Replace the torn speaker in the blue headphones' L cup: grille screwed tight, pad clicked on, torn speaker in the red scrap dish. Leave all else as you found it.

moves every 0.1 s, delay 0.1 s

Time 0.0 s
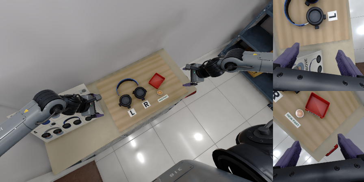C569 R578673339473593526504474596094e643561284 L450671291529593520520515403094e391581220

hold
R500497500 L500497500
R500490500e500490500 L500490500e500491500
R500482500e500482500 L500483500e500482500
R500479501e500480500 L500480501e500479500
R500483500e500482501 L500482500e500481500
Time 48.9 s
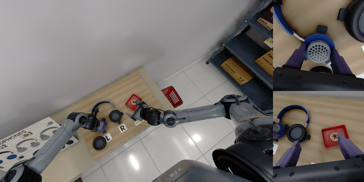C569 R493697295446574539559500581094e609629280 L436726269500600500597500476064e405618213

L500500500500457500500
L500500500500450500500
L500500500500450500500
L500500500500449500500
L500500500499449500500
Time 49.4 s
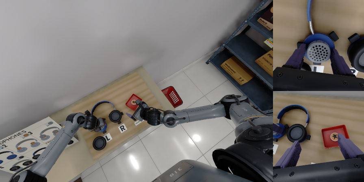C569 R493697295446574539559500581094e609629280 L436725269500600500585500553064e407623208

L500500500500450500500
L501500500500450500500
L500501500500449500500
L500500501500449500500
L500500500500450500500
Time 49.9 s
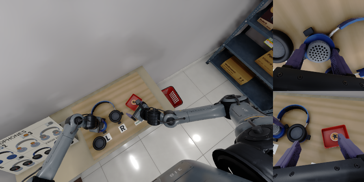C569 R493697295446574539559500581094e609629280 L436726269500600500503500600064e412630203

L500500499500450500500
L501500500500449500500
L500500500500450500500
L500501500499450500500
L500501500499450500500
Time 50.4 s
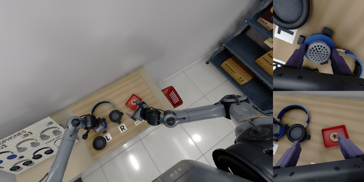C569 R493697295446574539559500581094e609629280 L436725269501600500420500560064e419637197

L500500500500450500500
L500500500500449501500
L500500500500449501500
L501500501500450500500
L500500500500450500500
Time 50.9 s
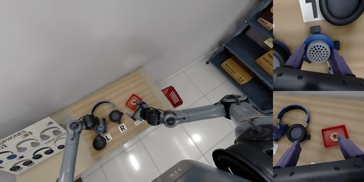C569 R493697295446574539559500581094e609629280 L436726269500600500406500467064e431643193

L500500500500450500500
L500500500500450501500
L500500500500454501500
L500500500500471500500
hold
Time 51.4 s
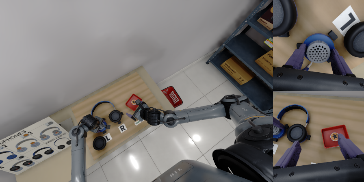C569 R493697295446574539559500581094e609629280 L436726269501600500467500405064e445648188

L499500500501499501500
L500500500501501501460
L500500500500501500460
L500500501500501500460
L500500500500500500500
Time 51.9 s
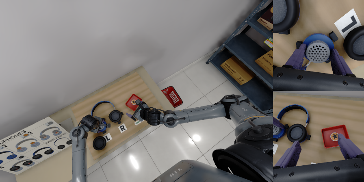C569 R493697295446574539559500581094e609629280 L436726269500600500470500404060e446649187

L500500499500500500460
L500500500500500500490
L500500500500500500490
L500500500500500500490
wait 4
L500500500500522500500
L500500500500545500500
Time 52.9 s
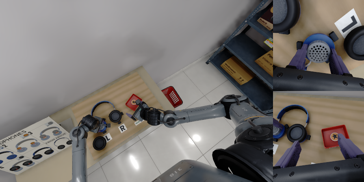C569 R493697295446574539559500581094e609629280 L436726269500600500466500406055e446649187

L500500500500552500500e472492510
L500500500500552500500
L500500500500553500500
L500500500500553500500
L500500500500552500500
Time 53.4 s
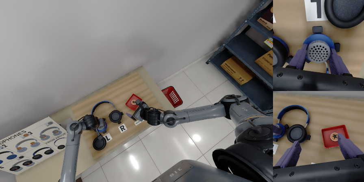C569 R493697295446574539559500581094e609629280 L436726269500600500403500477055e433644192

L500500500500552500500
L500500500500552500500
L499500500500552500500
L499500500500552500500
L500500500500552500500
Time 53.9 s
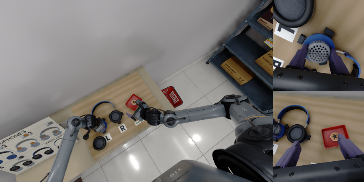C569 R493697295446574539559500581094e609629280 L436726269500600500428500569055e420637198

L500500500500552500500
L500500500500552500500
L500500500500552500500
L500500500500552500500
L500500500500553500500
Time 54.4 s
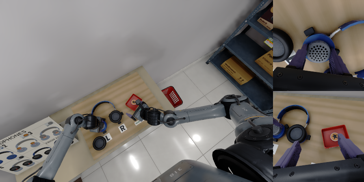C569 R493697295446574539559500581094e609629280 L436726269500600500519500598055e412630203

L500500500500550500500
L500500500500537500500
L500500500500524500500
L500500500500519500500
L500500500500517500500
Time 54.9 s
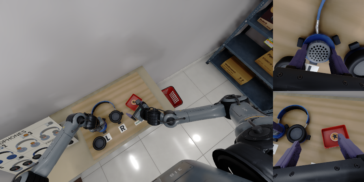C569 R493697295446574539559500581094e609629280 L436726269500600500579500561055e408624208

L500500500500517500500
L500500500500517500500
L500500500500514500500
L500500500500512500500
L500500500500511500500
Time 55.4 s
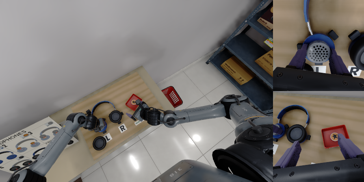C569 R493697295446574539559500581094e609629280 L436726269500600500594500535055e407622209

L500500500500511500500
L500499500500511500500
L500499500500510500500
L500500500500509500500
L500500499500508500500
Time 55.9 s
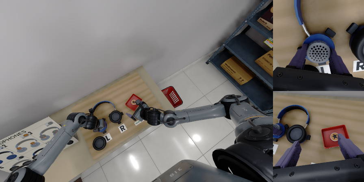C569 R493697295446574539559500581094e609629280 L436726269499600500599501516055e406621211

L500500499500507500500
L500500499500506500500
L500500499500507500500
L500500499500507500500
L500500499499506500500
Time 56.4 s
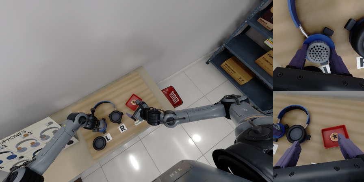C569 R493697295446574539559500581094e609629280 L436726269500600500600500505055e406620211

L501500499499505500500
L501499499500505500500
L501499499500505500500
L500500499500505500500
L500500499500505499500
